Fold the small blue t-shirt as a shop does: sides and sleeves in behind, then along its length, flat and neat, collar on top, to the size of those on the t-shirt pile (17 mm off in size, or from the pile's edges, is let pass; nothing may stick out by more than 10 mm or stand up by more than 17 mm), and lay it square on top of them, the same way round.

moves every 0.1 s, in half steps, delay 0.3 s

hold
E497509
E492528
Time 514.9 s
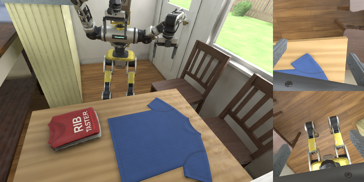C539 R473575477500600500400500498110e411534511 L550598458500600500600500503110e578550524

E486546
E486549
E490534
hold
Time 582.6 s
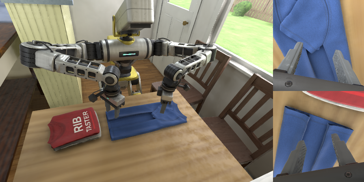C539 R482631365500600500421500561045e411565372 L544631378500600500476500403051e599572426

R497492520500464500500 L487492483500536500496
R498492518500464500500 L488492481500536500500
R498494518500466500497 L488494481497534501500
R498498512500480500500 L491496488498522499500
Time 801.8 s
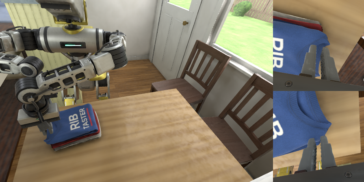C539 R412626360499600495405498468010e340562360 L425626332494600502410496457010e484560373

R535510518502510502495 L536510515500498498495
R535510518500510500500 L536510516500496498500
R534512516500508500500 L532510516
R523514510500506500500 L521514510
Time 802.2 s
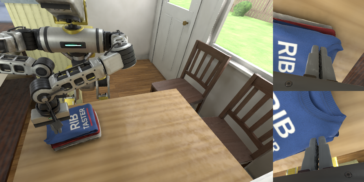C539 R419629364498600496403497476000e349562356 L432629335495600502410496456000e492560374

R509518504 L511518504
R504520503500500500500 L504520501
R504520503 L502522500e500504500
R504520501 L504522501
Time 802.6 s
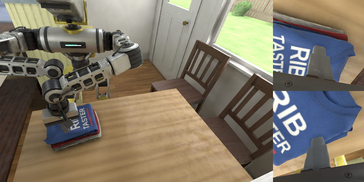C539 R425631367497600496402496481000e357564354 L438631337495600502411496454000e499560376

R502520500 L504518503
R502516500 L502514502
R500510500 L500510500
R500508500 L500508500
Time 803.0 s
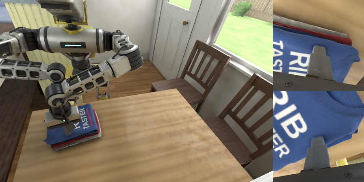C539 R426636367497600496402496481000e358566354 L439636338495600502411497454000e499561375

R500508500 L500508500
R500508500 L500508500
R500506500500500500510 L500508500500500500510
R496504499500500500509 L496504497500500500509
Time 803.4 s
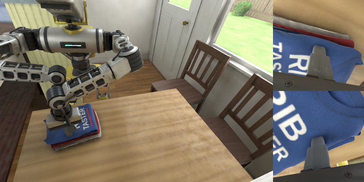C539 R426638367497600496402496481000e359568353 L439638338495600502411497454000e499563375

R494502499500500500506 L494502497500500500504
R490500498 L492500497
R490500498500500500508 L492500497500500500514
R490500498 L492500497
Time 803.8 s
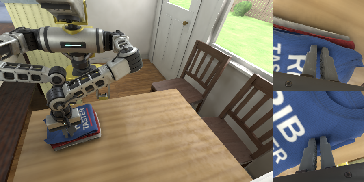C539 R426639367497600496402496481008e359568353 L438639337495600502411497454008e499564375

R492502499500500500508 L493502495500500500521
R490502498 L491500494
R490500498500500500507 L492500497500500500510
R490500498 L492500497
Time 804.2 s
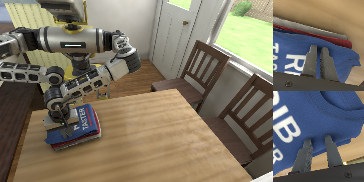C539 R424639367497600496402496481032e357568354 L437639337495600502411497454011e497564375

R492500499500500500508 L492502497500500500508
R491502496 L492500497
R491500496500500500508 L492500497500500500507
R490500498 L493500495
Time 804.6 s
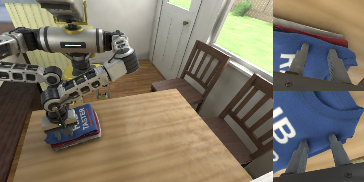C539 R422639366497600496402497481046e354568354 L435639336495600502411497454043e495564374

R492500499500500500508 L493502495500500500507
R492502499 L492500497
R492502499500500500508 L492500497500500500507
R490500498 L492500497
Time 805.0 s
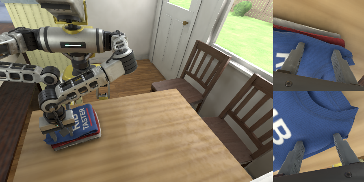C539 R420639366498600496402497481062e352568355 L434639335496600502411497454057e494565374

R490500498500500502508 L492502497500500502508
R490500498 L493500495
R492500497 L493500495
hold
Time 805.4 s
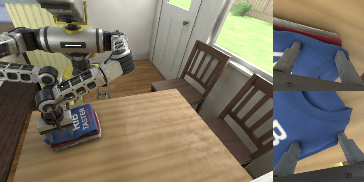C539 R418639366498600496402497481078e350568355 L432639334496600502411497454072e492565373

R498502500 L498502500
hold
hold
hold
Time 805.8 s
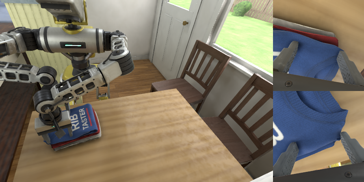C539 R417639365497600495402496481078e349568356 L431639334495600502411496454072e491566373

hold
R500494500 L500494500
R498488500 L500488500
R498484500 L500484500
R500484500 L500484500e498482502
R502484500 L500484500e498484502
R504484501500500500488e502488500 L502484500500500500491
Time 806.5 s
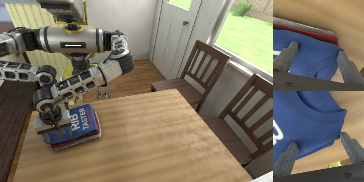C539 R416637365497600495402496481078e349567356 L431637334495600502411496454072e491565373

R514482502e511482498 L513482506
R528478505500500500489 L524478512500500500488
R535478508 L530476515
R535478508500498500492 L531478518500500500492
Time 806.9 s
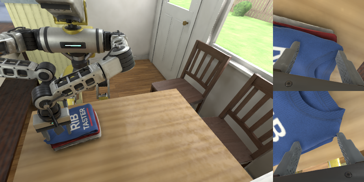C539 R417634365497600496402496481066e349565356 L431634334495600502411496454063e491563374

R535484508498496498500 L531486520502500500500
R537492507496494499492 L531494522504502501492
R539498507494492499500 L531498522506502503500
R539498507492492499493 L533498522508502503492
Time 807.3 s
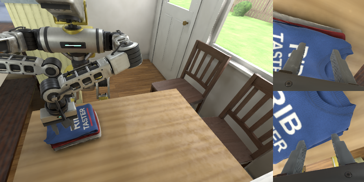C539 R424629367497600495402496480047e355562355 L438629338495600502411496454047e498559376

R537498507492492497500 L532498524508502503500
R537498507494492497492 L530498524506502503492e536496516
R537498507494490499500 L531498522506502503500e532494516
R539496507492490499492 L531496522508502503493
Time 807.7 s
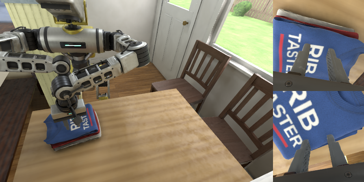C539 R432628369498600490403496475032e364561354 L445628342493600506411496455031e506559378

R539496507492492499500 L531496522508502503500
R538498505494492499493 L531498522506502503493
R538498505494492499500 L531498522506502503500
R539498507494492497492 L531498522506502503492
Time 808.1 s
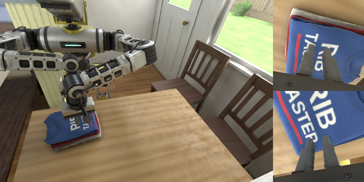C539 R441628370500599485405496468016e373560354 L451628347490599511410496457016e513558382

R539496509494492497500 L530498524506502503500
R535496506494492499500 L529498521506502503500
R522498504494494499500 L518498513504500503500
hold
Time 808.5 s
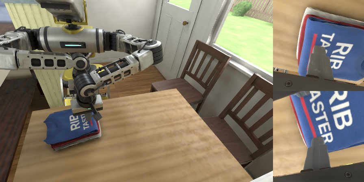C539 R449627371502598481407495463000e381560355 L458627352488598514410495458000e520559386

hold
hold
R500508498500500498500 L500508502504500499500
R501518496499498496500 L497518504506500499500e489502492
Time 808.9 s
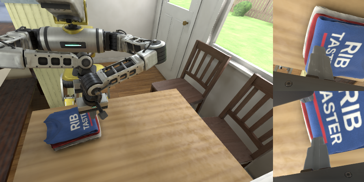C539 R453627372504598478408495460000e386559356 L461627354487598516409495458000e524560389

R501522494499498494500 L495522503507502497500
R501522496497498493500 L496520501505502497500
R499520496497498493500 L497520504506500499500
R501520496499498494500 L497520504506500499500
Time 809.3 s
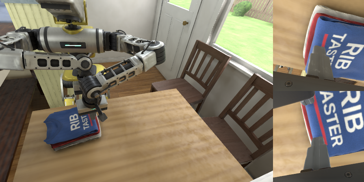C539 R453629372506597478409496459000e385560355 L461629355487597519409497458000e523560388

R501516496 L500516502
R502512498 L502514502
R502510500498500500500 L502510502
R502510502 L502510500
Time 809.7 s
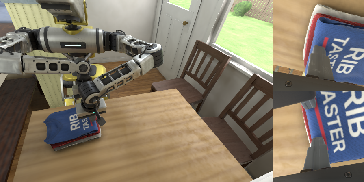C539 R453634371510597477409500458000e383563354 L460633355489597524409500459000e521563386

R502510502 L502510500
R502510500 L502510500
R502512500 L502510500
R502512500 L502512500
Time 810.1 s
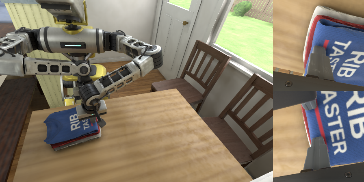C539 R453636371511597476409500458000e384564354 L460636356489597524409500459000e521564386

R502510500 L502512500
R502510500 L502510500
L502506500
R500504502
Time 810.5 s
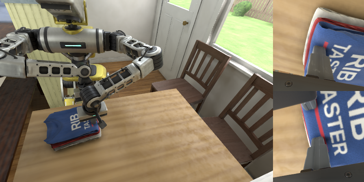C539 R454638371511597476409500458000e385566354 L461638356489597524409500459000e521565385

R497502504502500500500 L503504496498500498500
R497502508506500503500 L503504492496500497500
R496502509506500503500 L506502491494500497500
R496502509506500503500 L506502489494500497500
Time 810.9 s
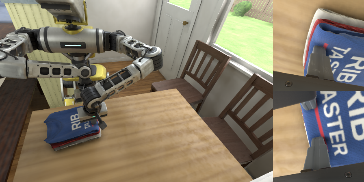C539 R454639371511597476409500458000e385566354 L461639356489597523409500458000e522566385

R494502511506500503500 L504502489494500497500
R494500509506500501500 L504502489494500497500
R496500509506500501500 L504502489492498497500
R496502509506500503500 L504502489492498497500
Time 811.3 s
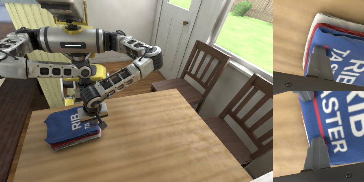C539 R453639373509598480409500458000e385567354 L462639354491597520409500459000e521565385

R496502509506500503500 L506502489494500497500
R494502509506500503500 L506502489494500497500
R494502509506500503500 L504502491494500497500e498492500
R494502511506500503500 L504500491494500499500e498490500
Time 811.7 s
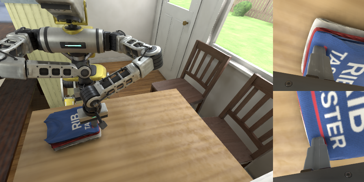C539 R452639375507598484409500458000e385567354 L462639352493598516409500458000e521565385

R496502511506500503500 L504500489494500499500
R496502509506500503500 L506502489494500497500
R496502509506500503500 L504502491494500497500
R494502509506500503500 L504502491494500497500
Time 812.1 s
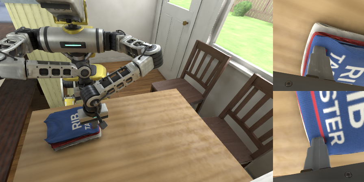C539 R451639377506599487409500458000e385568354 L463639350494599512409500458000e521563385

R494502509506500501500 L504502491494500497500
R497502508506500501500 L504500491494500497500
R497502506
L500502498
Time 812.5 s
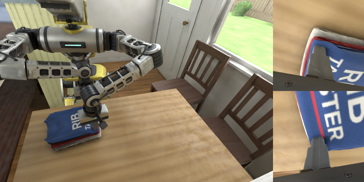C539 R450639379503600491409499458000e385568354 L464639348496600509409500458000e521563385

hold
L500502500
hold
hold
R502494500 L502494500
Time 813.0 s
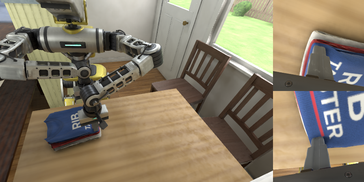C539 R450639380503600493409500458000e384569354 L465640347497600507409500458000e521563385

R502486500 L502486500
R504482503 L502482502
R502482502 L502482502
R502482500 L502482502
R504480499 L502480502
R508476499 L506476503
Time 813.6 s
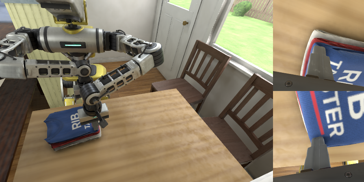C539 R450637380503600493409500458000e384567354 L465637347497600507409500458000e521562386

R510472502 L509472506
R512470502 L509470508
R514470502 L508468510e510480514
R514470500 L508470510e510480514
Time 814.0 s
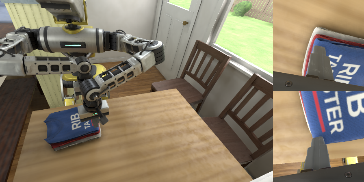C539 R451633380503600493409500458000e385565354 L466633348497600507409500458000e522560387

R512472500 L509472508e508484512
R506482499 L506482503
R502494500
L500500500500500500500
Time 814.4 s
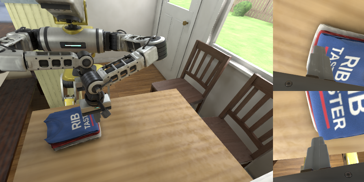C539 R454626381503600493409500458000e387562355 L468626350497600506409500458000e525556390

hold
R502498500500500500510 L500500500500500500510
R504490503500500502509 L502492500500500502509
R504482503499500504518 L506482501498500502515
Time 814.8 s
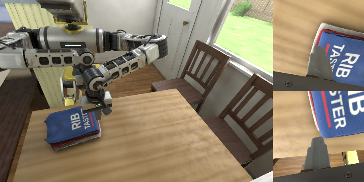C539 R455624381503600493409500458000e387561356 L468624350497600507409500458000e525555391

R506474503499500504500 L508472501498500502500
R508470503499502504513 L508468499497500504513
R509466504499502504500 L508466499497502506500
R509464506499502506514 L510464500497502504514
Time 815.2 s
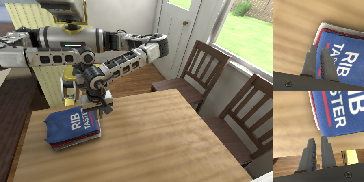C539 R455622381502600493409499458018e388560356 L469622350496600506409499458018e526554392

R509462506499502506500 L512462500497500504500
R511460504499502506514e518472513 L510460500495500505514e513484521
R511460506499500506500e518472515 L512460502e513482521
R509460506499500506513 L512458502497502504512e511486518
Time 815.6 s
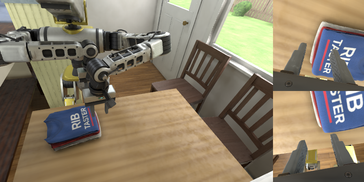C539 R457615382498600493409495459045e391556358 L471615350494600504409496459045e529552395

R509460504499502506500 L510460500497502506500e511490518
R509462504499502506510 L510462500497500506511
R509466506 L510466502497500504500
R509468504499500504508 L508468499497500504508
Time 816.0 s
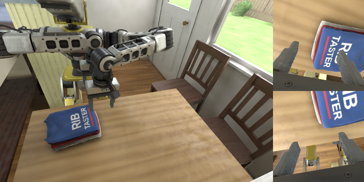C539 R459606383494599492409491460072e395550361 L473606351490600501409492460071e532549399

R508472503499502504500e514480515 L506472499497500504500
R506478503499502504500e509476516 L506478499
R502488502e504482511 L504488501
R500496500 L502496500
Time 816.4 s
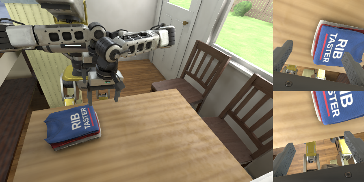C539 R461598384490599491409488461090e399547364 L475598351487599499409487460090e534548402

hold
hold
hold
hold
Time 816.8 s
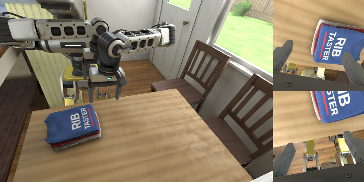C539 R462595384488599491409486462090e400543366 L476595351486599498409486460090e534547403

hold
hold
hold
hold
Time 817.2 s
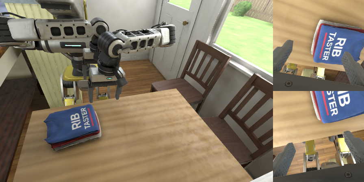C539 R462595384488599491409486462090e400543366 L476595351486599498409486460090e534547403

hold
hold
hold
hold
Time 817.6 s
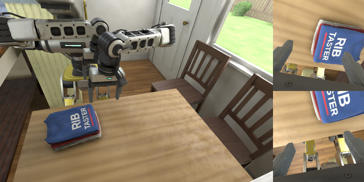C539 R462595384488599491409486462090e400543366 L476595351486599498409486460090e534547403

done
